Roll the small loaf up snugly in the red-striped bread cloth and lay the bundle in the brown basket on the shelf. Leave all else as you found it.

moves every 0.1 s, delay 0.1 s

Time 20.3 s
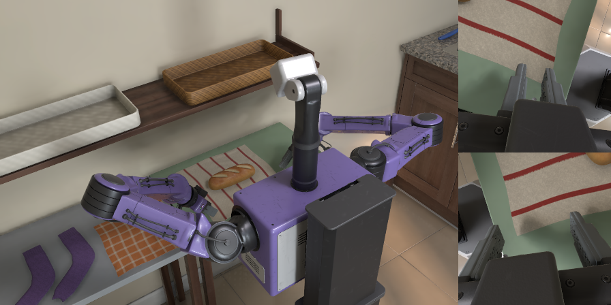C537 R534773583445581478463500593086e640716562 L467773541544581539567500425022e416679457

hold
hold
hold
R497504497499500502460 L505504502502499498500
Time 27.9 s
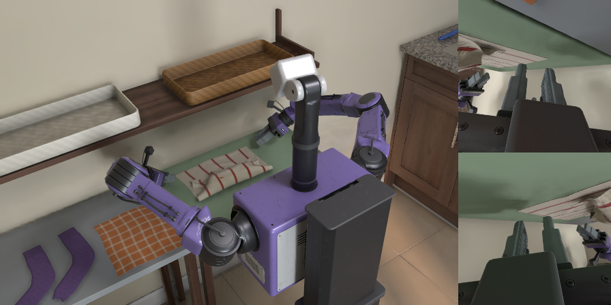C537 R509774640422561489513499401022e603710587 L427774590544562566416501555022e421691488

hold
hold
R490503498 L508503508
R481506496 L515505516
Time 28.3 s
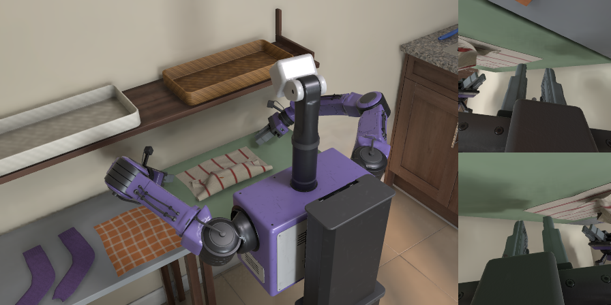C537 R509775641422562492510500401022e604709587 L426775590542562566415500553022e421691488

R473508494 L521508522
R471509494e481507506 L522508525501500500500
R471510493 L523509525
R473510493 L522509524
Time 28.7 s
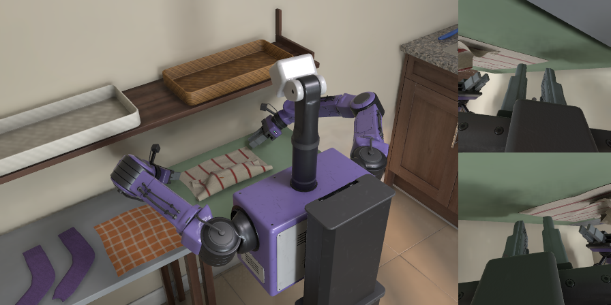C537 R501777639422562492510500401022e599710588 L432777596542562566415500553022e423693493

R480512495 L517512517
R488513497 L510513511
L505510505
R498505499
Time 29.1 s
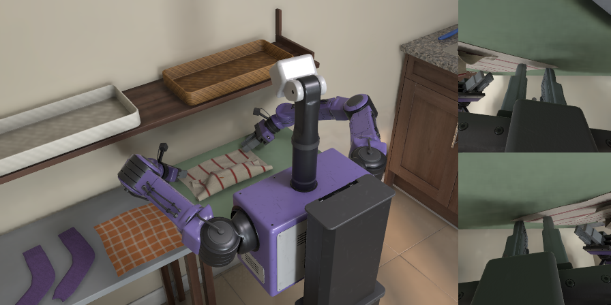C537 R495780637422562492510500401022e594712589 L437780602542561567415500553022e426697498

hold
R500505500499500500497
R500505500499500500490
R500505500499499499505
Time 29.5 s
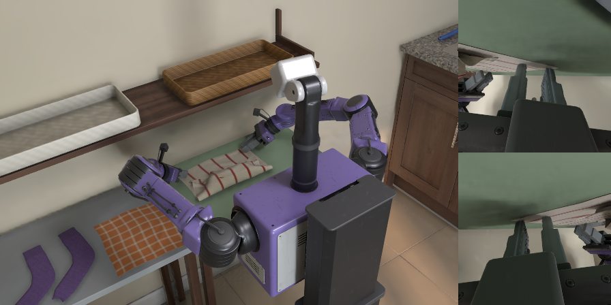C537 R495780637421561492510500401013e594713589 L437780602542561567415499553022e426698498

R500505500499499499509
hold
hold
hold
R500505500500500499496 L500505500499500500496
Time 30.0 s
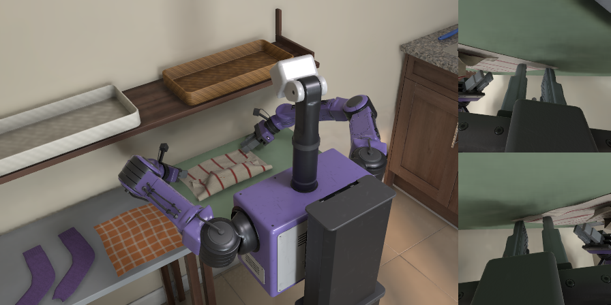C537 R495780637421561492511500401022e594713589 L437780602542561568415499553022e426698498

hold
R500505500500500499496 L500505500499500500496
hold
R500505500499500499496 L500505500499500500496
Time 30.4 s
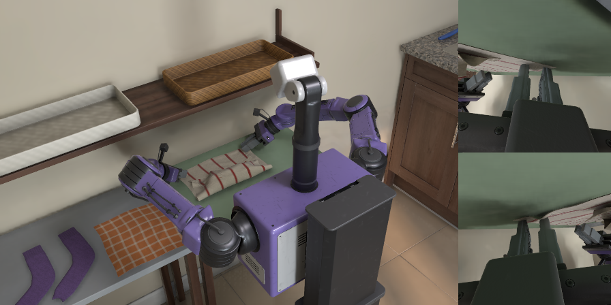C537 R495780637421561492510501401014e594713589 L437780602542561568415499553016e426698498

hold
R500505500499500499497 L500505500499500500497
hold
R500505500499500499497 L500505500499500500497
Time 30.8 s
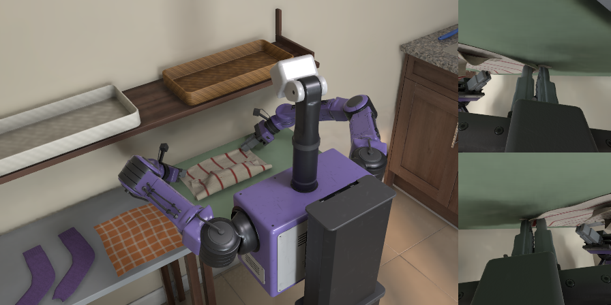C537 R495780637421561492510500401006e594713589 L437780602542561568415499553008e426698498

hold
L500505500499500500497
hold
hold
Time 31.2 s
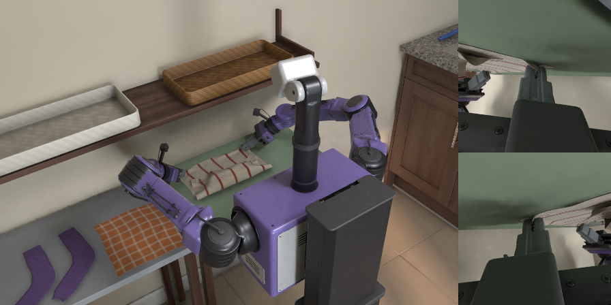C537 R495780637421561492510500401001e594713589 L437780602542561568415499553002e426698498

L500505500499501500505
hold
hold
hold
hold
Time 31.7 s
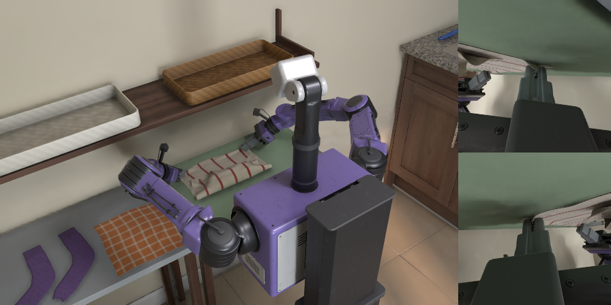C537 R495780637421561492510500401001e594713589 L437780602542561568415500553002e426698498

hold
R503488495510490503500 L503488496506509508500
R505473490520481506500 L507473491514519515500
R507463486528473510500 L509464488522526520500
R508462483532471513500 L511464484526530522500
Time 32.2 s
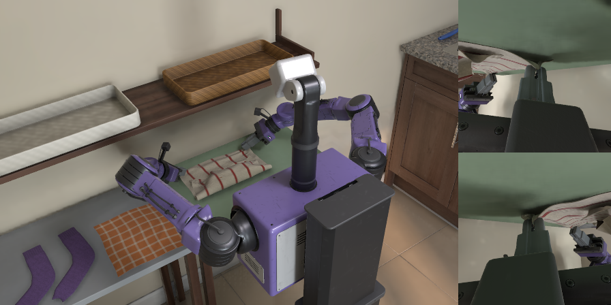C537 R495777636420559490521512403001e596713589 L438777601544559567422488562002e425697496

R510468481534470514500 L511470483528530523500
R510473482534471515500 L511475483529529523500
R512476481534471515500 L511478482529529523500
R513477479535472516500 L512479479530528524500
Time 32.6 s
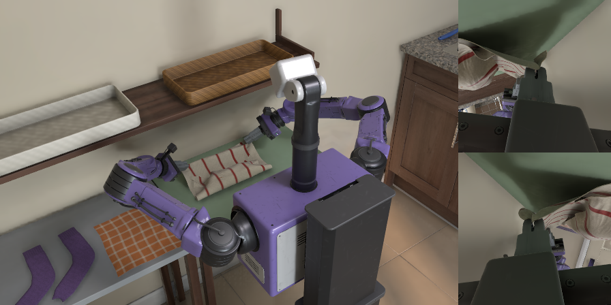C537 R498767630416551484544549425001e604713587 L442767596551551569452451573002e419695487

R515479476536472516500e524511490 L512481477530528524500e487506480
R516482475536473515500e524511489 L512484476530527524500e484511473
R517487475536473515500 L512487475530527525500e485512473
R518490475537474515500 L513490474530526526500e486512473
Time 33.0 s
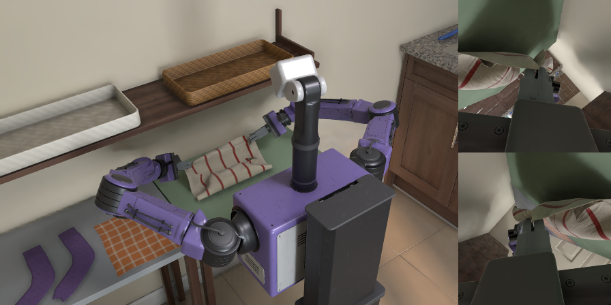C537 R503760623414544476550579465001e612716584 L446761589559545567490421561002e414697479

R518495475537474514500 L513495473530526526500
R518498475537474514500 L512498473530526526500
R518502476537474512500 L512502474528527527500
R517506476538474511500 L511506475527527528500
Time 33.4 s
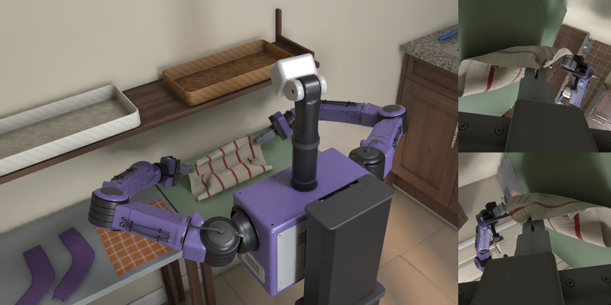C537 R509758615415542469540591512001e619718580 L450759581565542563529409530002e410701471

R517509478538474510500 L509509477527526529500
R516512480538473510500 L508511478527526529500
R514514483538472510500 L507513481526527529500
R512516486537472510500 L505515483526528528500
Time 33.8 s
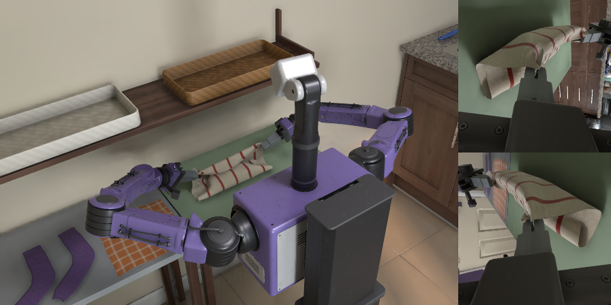C537 R514761608419546463519580557001e623719578 L453762573569546557560420492002e409703466

R510517488537472510500 L504516486525528528500
R509518490537471510500 L503516488525529528500
R507517492536471510500 L503516491525529527500
R505517494536470509500 L502515494525529527500
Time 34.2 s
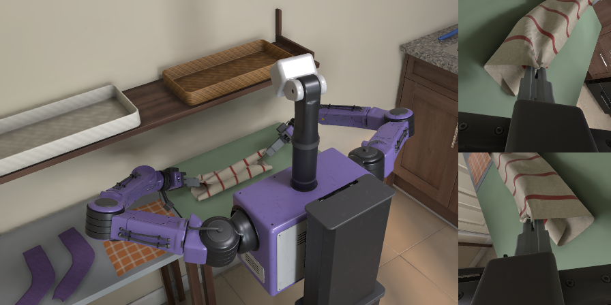C537 R518766605426553459489551585001e624720577 L454767569569553549572449453002e408705465

R503517496536470509500e496506502 L502515496524530527500
R501517497536470508500 L502516498524530528500
R499520496536470508500 L504519500523530528500
R496522496534472507500 L505521501522528527500
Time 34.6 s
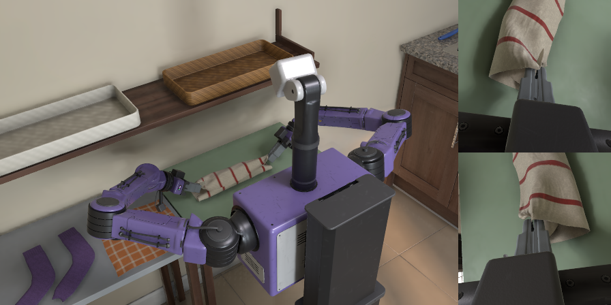C537 R519772603433562458456513589001e622721578 L455772568567562541561486422002e408706467

R496518496525479505500 L505517502516521520500
L503510501
hold
hold
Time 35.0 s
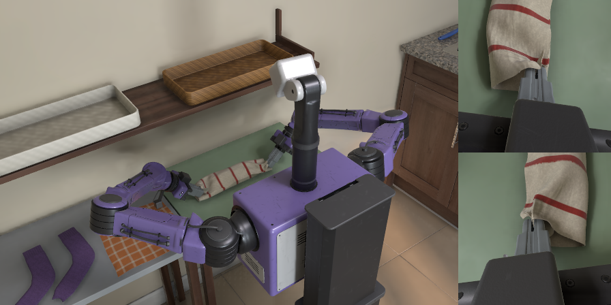C537 R518777602439568461438489578001e620722579 L456777568562569538543511410002e409707471

hold
hold
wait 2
R500500500500500500520 L500500500500500500520
hold
